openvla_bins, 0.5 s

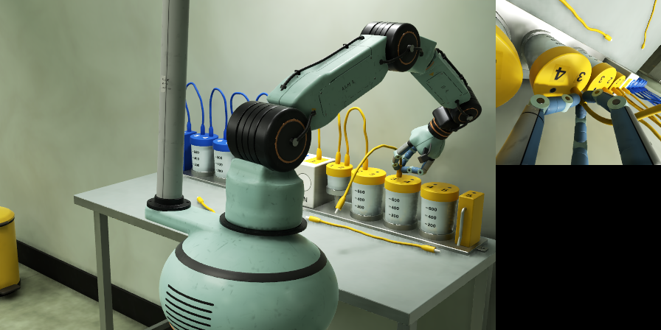R 417 8 1868, -45 63 64, -54 -76 36, 7, tips 0 -6 141, 11 10 145, -9 10 145. Base. Camera 676, 0 -96 -27

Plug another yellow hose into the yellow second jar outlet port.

128 131 131 128 128 128 77 128 129 128 127 128 125 129 127 125 128 128 128
